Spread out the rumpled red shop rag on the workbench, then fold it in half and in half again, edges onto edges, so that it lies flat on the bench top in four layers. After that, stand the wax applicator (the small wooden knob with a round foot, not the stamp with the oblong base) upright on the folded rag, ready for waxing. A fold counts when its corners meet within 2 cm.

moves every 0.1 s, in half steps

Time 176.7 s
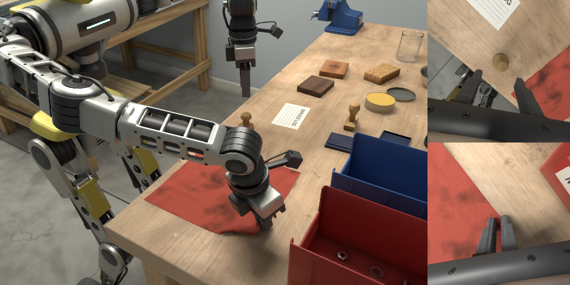C536 R520643377524596517553502415010e439579389 L516617467504600493500493400055e516555543

hold
R498506498500500500497
hold
hold
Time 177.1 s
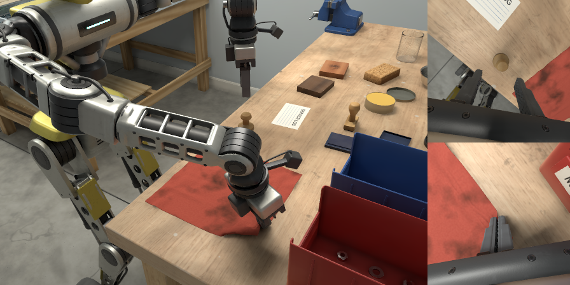C536 R520643377524595518553502415002e439579388 L516617467504600493500493400055e516555543

hold
hold
R500506500500500502506
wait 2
R498506500
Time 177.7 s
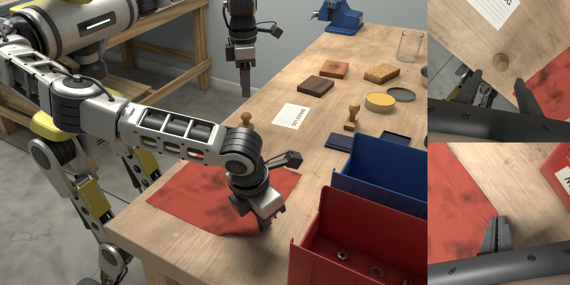C536 R520643377524596518553502415002e439579389 L516617467504600493500493400055e516555543

hold
hold
R496478501
R493446505e483460480
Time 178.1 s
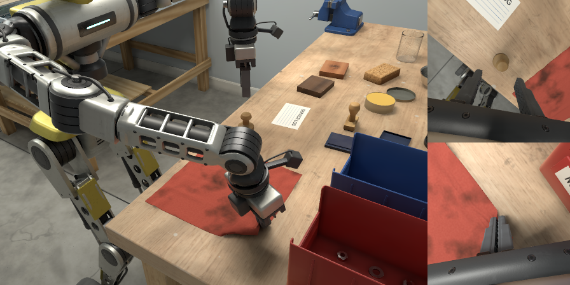C536 R520642377524596518553502415002e439578388 L516617467504600493500493400055e516556543

R487422510
R482420514
R487448508500500500500
hold
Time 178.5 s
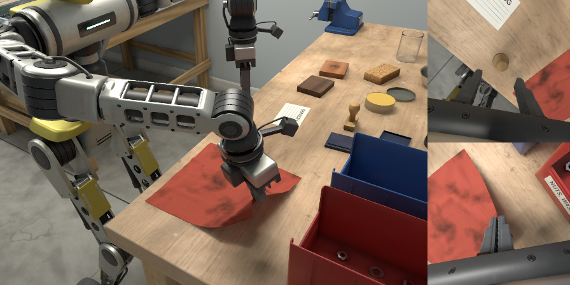C536 R517626379524596517553502415002e433568382 L516617467504600493500493400055e515556543

hold
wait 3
R500500500
hold
R500500500492498503500
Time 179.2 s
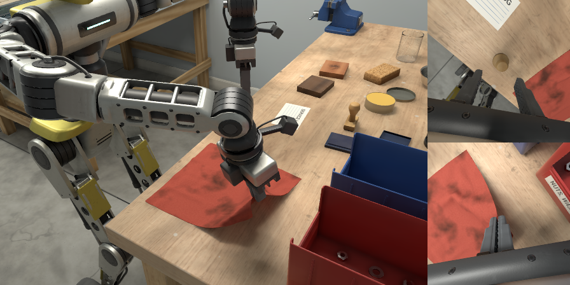C536 R517627379524596517553502415002e433568382 L516617467504600493500493400055e516556543

R500502498481494510500
R500504498474492513500
R500504498470490512500
R499504496470490512500
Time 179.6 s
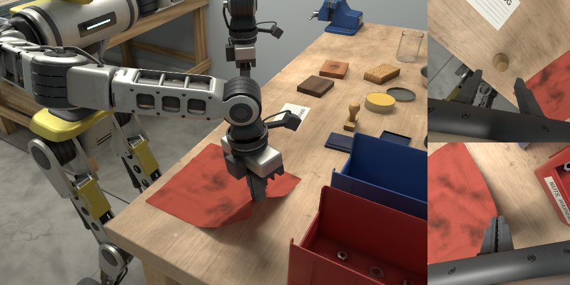C536 R517627379516599501558492419002e437566386 L516617467504600493500493400055e516556543

R499502496470490514500
R501502496472492514500
R500504498472492512500
R501508496472490512500
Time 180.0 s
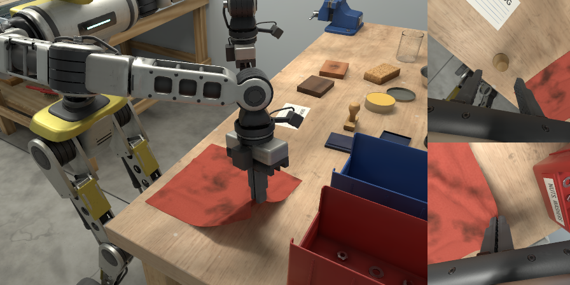C536 R517628378507598484564483425002e442564392 L516617467504600493500493400055e515556543

R503514496470490512500
R505516495470490512500
R505516495472490514500
R503512494478492511500
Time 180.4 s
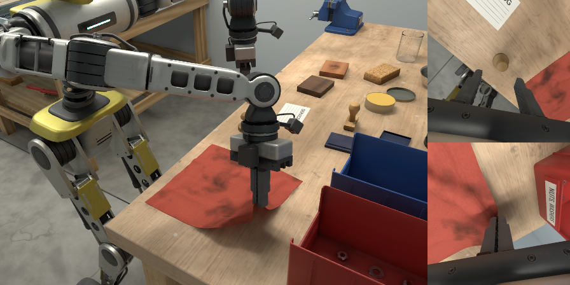C536 R518631377499592461572473436002e447566400 L516617467504600493500493400055e516556543

hold
hold
hold
hold
hold
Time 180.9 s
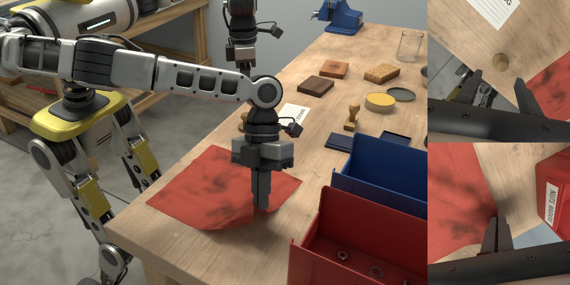C536 R518631377498590456574472439002e448567401 L516617467504600493500493400055e516556543

R500524500
R500544500502500498500
R501548508510500499500
R500534514518500498500
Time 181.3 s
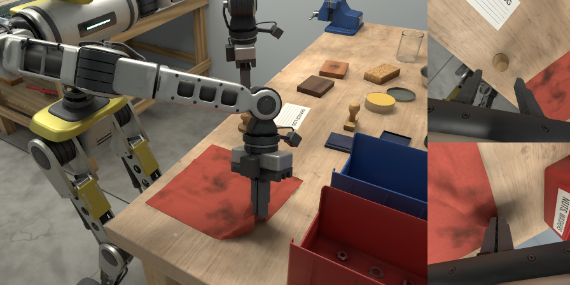C536 R518638377498591459573474438002e449571402 L516617467504600493500493400055e516556543

R501520522527500495500
R501510522533502494500
R501506522537500493500
R500504516538500489500
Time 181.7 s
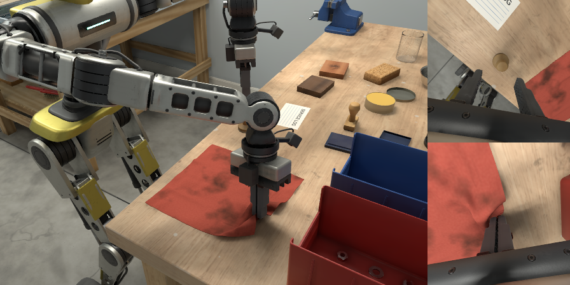C536 R518642382502598481572486433002e447573398 L516617467504600493500493400055e516556543

R500502514536500489500
R498502512534500490500
R501500508521500493500
R500500502508500497500
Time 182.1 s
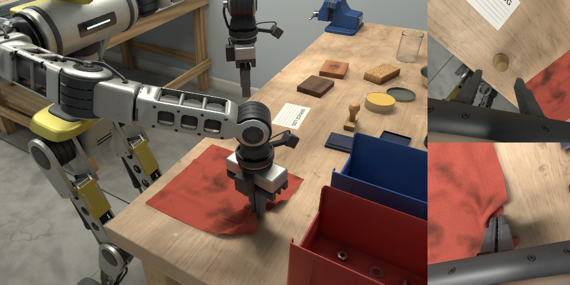C536 R518642384509600504572496430002e443575392 L516617467504600493500493400055e516556543

R500500502
hold
hold
hold
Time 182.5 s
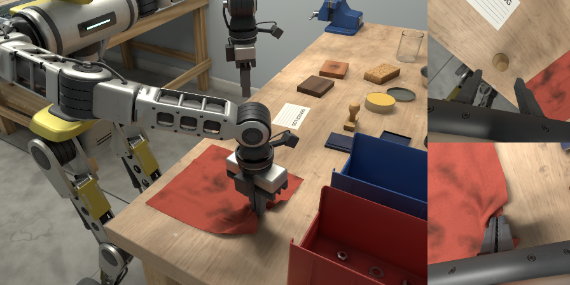C536 R518642384509599505572497430002e443575392 L516617467504600493500493400055e516556543

R506500487505506491500
R511500475508510483500
R508500469511512481500
R506500469508510485500
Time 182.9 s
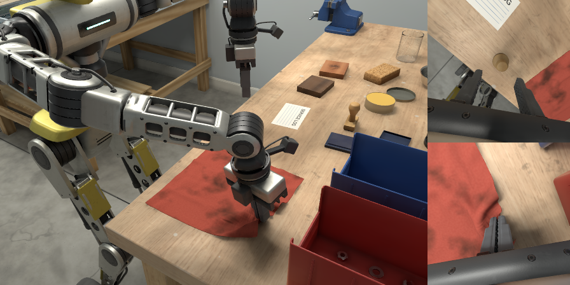C536 R520642379520597509566493425002e439576388 L516617467504600493500493400055e516556543

R504498468508508489500
R502498470505506491500
R501500480
hold
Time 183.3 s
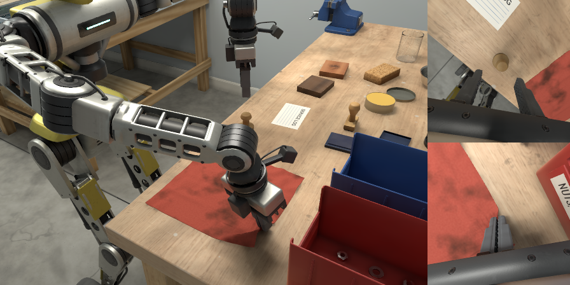C536 R520642374526596512563492423002e437577386 L516617467504600493500493400055e515556543

R502500500500500500500
R500500500
R500500500500500500520
hold
